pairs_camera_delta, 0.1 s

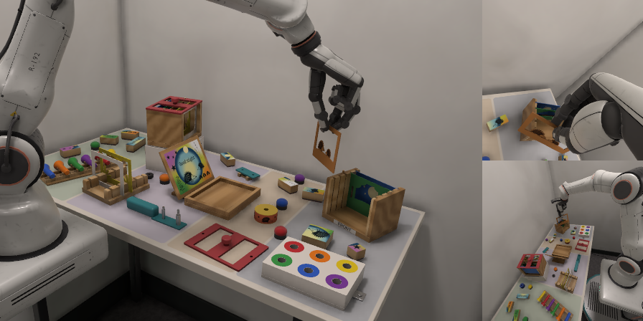R 208 -87 1049, -4 93 38, 98 -3 18, 0, tips 21 58 176, 33 75 178, 8 77 177, -14 61 79, -31 59 72. Base. Camera 581, 5 -92 -39

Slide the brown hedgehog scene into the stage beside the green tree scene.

position x=+32 y=+7 z=-1 rotation rx=+1.2 ry=-7.3 rz=-4.4 thumb thumb_x=+2 thumb_y=+15 thumb_z=-5 index index_x=-2 index_y=-8 index_z=-3 middle middle_x=+0 middle_y=-6 middle_z=-3 ring ring_x=+0 ring_y=+0 ring_z=-1 little little_x=+1 little_y=+0 little_z=+1 | base forward=+0 left=+0 turn_left=+0.0
